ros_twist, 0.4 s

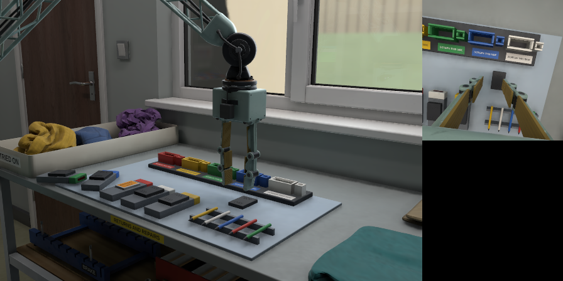R 509 -727 77, 0 0 -100, 0 -100 0, 60. Base. Camera -414 -1427 439, 74 64 -22, 65 -76 0

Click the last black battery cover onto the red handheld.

twist: {linear: {x: 0.001, y: 0.000, z: -0.001}, angular: {x: 0.00, y: 0.00, z: 0.00}}
gripper: {position: 0.060}
cmd_vel: {linear: {x: 0.000, y: -0.043}, angular: {z: 0.000}}
